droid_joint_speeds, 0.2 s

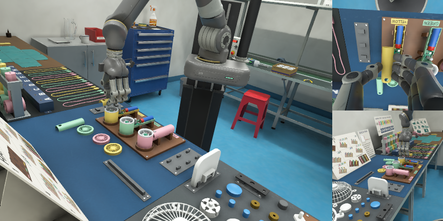R joints 39 30 -19 121 7 37 -133, 318 -379 103, 0 -2 -100, 59 81 -1, 24, tips 0 -25 175, 30 22 178, 0 22 178, -30 22 178. Torso joints 810. Base. Camera 1206 -52 502, -90 -10 -42, -16 98 12

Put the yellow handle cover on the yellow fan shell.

[-0.08, -0.34, 0.00, 0.64, 0.05, -0.38, 0.13, 0.94, 0.000, 0.000, 0.000, 0.000, 0.000, 0.000, 0.000, 0.000, 0.000, 0.000, 0.000, 0.000, 0.000, 0.000, 0.000, 0.00]
